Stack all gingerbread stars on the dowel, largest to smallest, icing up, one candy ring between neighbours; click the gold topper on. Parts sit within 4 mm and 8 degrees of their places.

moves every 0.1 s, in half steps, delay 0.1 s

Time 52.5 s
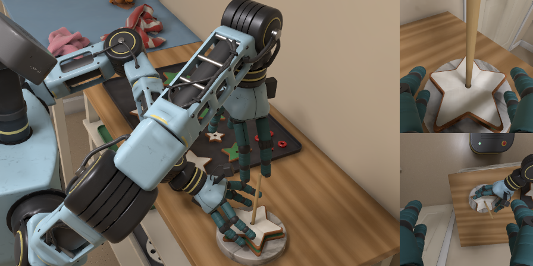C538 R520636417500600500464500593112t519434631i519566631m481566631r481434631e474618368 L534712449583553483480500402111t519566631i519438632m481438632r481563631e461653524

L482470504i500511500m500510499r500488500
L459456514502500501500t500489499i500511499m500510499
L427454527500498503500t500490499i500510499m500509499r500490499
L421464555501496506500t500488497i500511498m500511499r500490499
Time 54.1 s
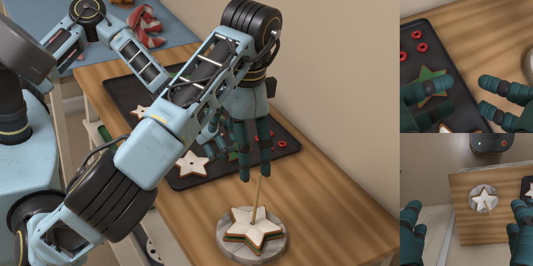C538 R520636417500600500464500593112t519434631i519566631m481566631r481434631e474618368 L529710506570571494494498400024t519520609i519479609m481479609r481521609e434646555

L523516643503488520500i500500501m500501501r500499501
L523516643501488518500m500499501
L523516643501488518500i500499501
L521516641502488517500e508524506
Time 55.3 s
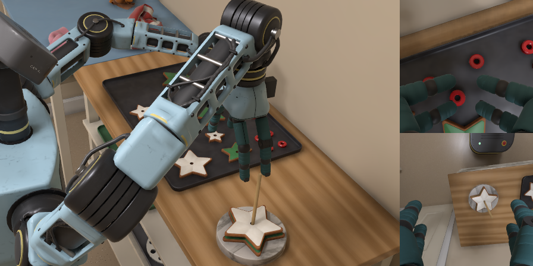C538 R520636417500600500464500593112t519434631i519566631m481566631r481434631e474618368 L539719570548588505511499401021t519518609i519481609m481481609r481519609e437660558

hold
L499498502
L500498500500498500500
hold
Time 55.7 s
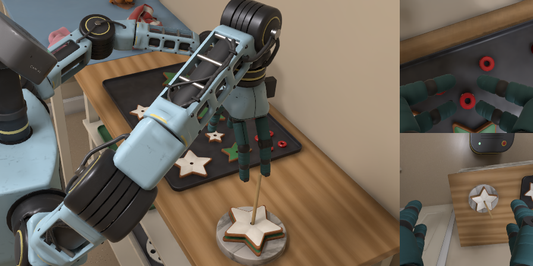C538 R520636417500600500464500593112t519434631i519566631m481566631r481434631e474618368 L539719573548588506512500401021t519518609i519481609m481481609r481519609e438661558

hold
hold
L497512498
L495524496
L495534496
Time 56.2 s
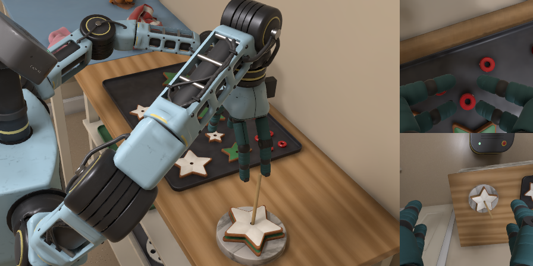C538 R520636417500600500464500593112t519434631i519566631m481566631r481434631e474618368 L540720573548588506512500401021t519518609i519481609m481481609r481519609e438661558

L497534498
L498526499
hold
hold
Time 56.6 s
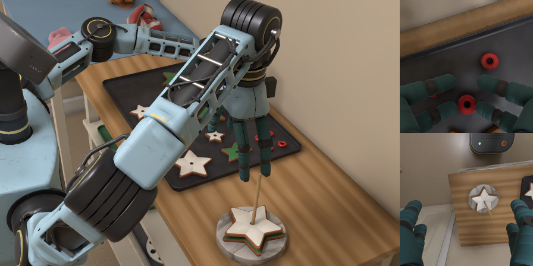C538 R520636417500600500464500593112t519434631i519566631m481566631r481434631e474618368 L539725573547588506512500401021t519518609i519481609m481481609r481519609e438663558

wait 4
L497498498
L498498496
hold
hold
hold
L498498499t500495500i500505500m500505500r500495500
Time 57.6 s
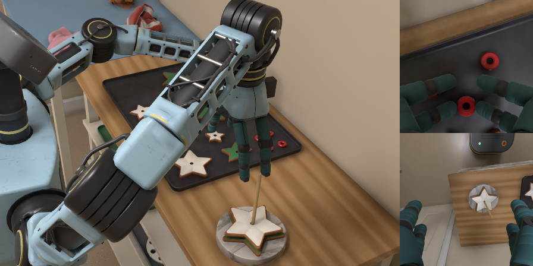C538 R520636417500600500464500593112t519434631i519566631m481566631r481434631e474618368 L539726572548588506512500401021t519518609i519481609m481481609r481519609e438663558

hold
L500498500t500495500i500505500m500505500r500495500
Lt500495500i500505500m500505500r500495500
Li500505500m500499500r500500499
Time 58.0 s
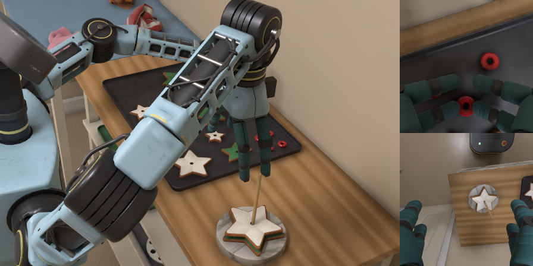C538 R520636417500600500464500593112t519434631i519566631m481566631r481434631e474618368 L540726572548588506512500401011t519513609i519486609m481485609r481515610e438663558

Lt500500499i500502499m500502499r500497498
L498498499t500500499i500502498m500504497r500496497
L498492499
L497476498t500498499i500502498m500506497r500494497
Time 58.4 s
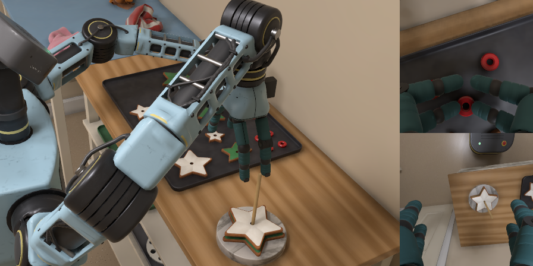C538 R520636417500600500464500593112t519434631i519566631m481566631r481434631e474618368 L540726572547588506512500401006t519512608i519489608m481486609r481514609e439663558

L498454493t500498499i500503498m500506497
L500432467500502500500t500498499m500507497r500493497
L498418436502504501500t500498499i500503499m500507496r500493496e497452490
L500420400502508501500i500502499m500508495r500492495e499446484
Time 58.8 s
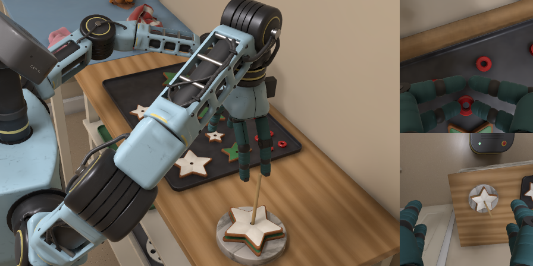C538 R520636417500600500464500593112t519434631i519566631m481566631r481434631e474618368 L540719570548588506512500401002t519509607i519492606m481486609r481514610e438661558

L502428378500508500500e503446480
L501438366500510500500
L499442362499510502500
L501444360499512502500
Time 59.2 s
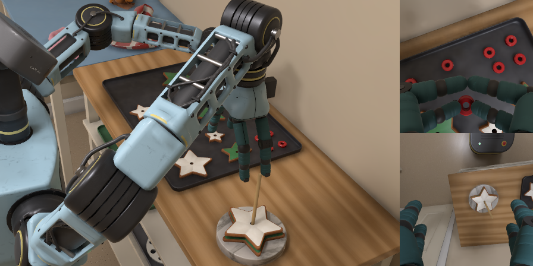C538 R520636417500600500464500593112t519434631i519566631m481566631r481434631e474618368 L540707552548588504508501400000t519508607i519493606m481486609r481514610e437652556

L501444360499512502500
L500442357499512502500
L500442357500512500500
L501444360500512500500e529460445
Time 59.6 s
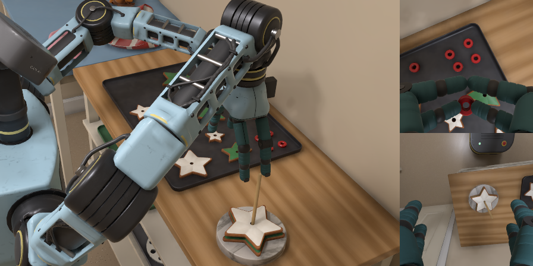C538 R520636417500600500464500593112t519434631i519566631m481566631r481434631e474618368 L541699530547588501502500400000t519508607i519493606m481486609r481514610e440646550

L501442360500512500500
L501444360499512502500
L501442360499512502500
L501444360498512499500
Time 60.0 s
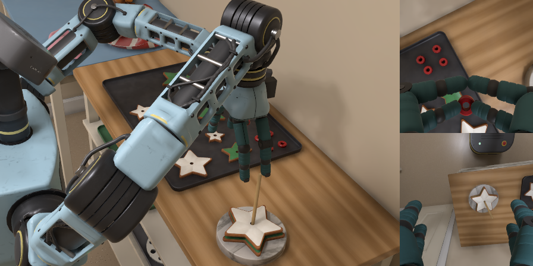C538 R520636417500600500464500593112t519434631i519566631m481566631r481434631e474618368 L541690507547588498495501400000t519508607i519493606m481486609r481514610e445640541

L501442360498512499500
L501444360500512500500
L501444360500512500500
L499446359500512500500
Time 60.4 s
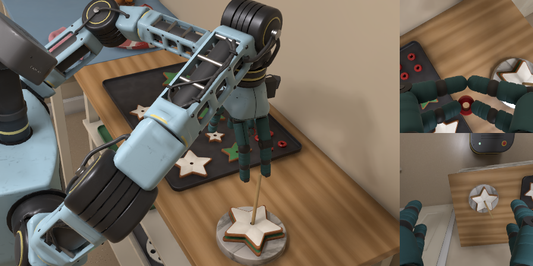C538 R520636417500600500464500593112t519434631i519566631m481566631r481434631e474618368 L542681485547588495489501401000t519508607i519493606m481486609r481514610e450636530

L500452357498512499500
L500464354498512499500
L500480357498510499500
L500494374
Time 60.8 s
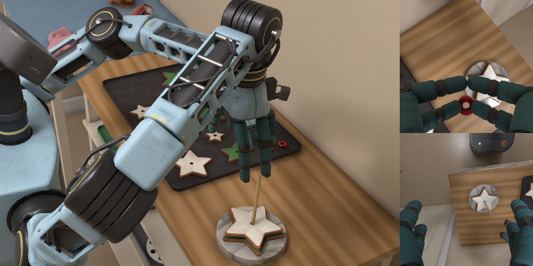C538 R520636417500600500464500593112t519434631i519566631m481566631r481434631e474618368 L542674462546589492483500402000t519508607i519493606m481486609r481514610e455635514

L499502399498504499500
L498502436
L497502468500502497500
hold
